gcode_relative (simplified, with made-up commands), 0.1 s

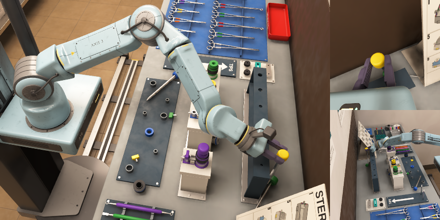R 813 -137 178, 91 -24 -34, -25 -97 0, 28. Base. Camera 597 -623 917, -12 62 -77, 98 19 0

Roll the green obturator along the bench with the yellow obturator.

G91 G1 X-0.3 Y4.6 Z-0.3 A-0.1 B-0.8 C0.0 S0.0
